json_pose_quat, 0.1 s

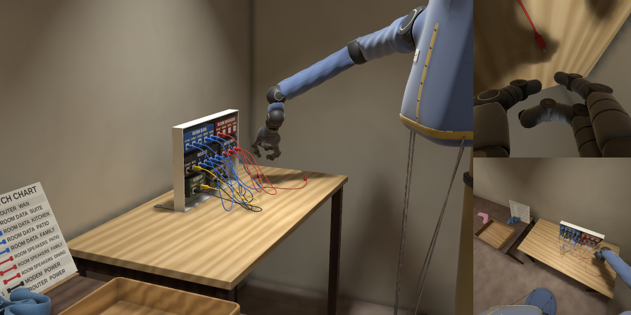R 578 -876 936, 15 -62 -77, 84 -34 43, 0, tips 0 -28 170, 15 12 178, -15 -25 119. Base. Camera 826 1847 1573, -4 -97 -23, -100 4 0
{"arm": {"position": [0.578, -0.876, 0.936], "rotation": [0.323, 0.813, 0.475, -0.098], "gripper": 0.000, "thumb": [0.000, -0.028, 0.170], "index": [0.015, 0.012, 0.178], "middle": [-0.015, -0.025, 0.119]}, "base": [0.000, 0.000, 0.000]}

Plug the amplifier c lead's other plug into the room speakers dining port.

{"arm": {"position": [0.600, -0.872, 0.899], "rotation": [0.325, 0.793, 0.509, -0.079]}}
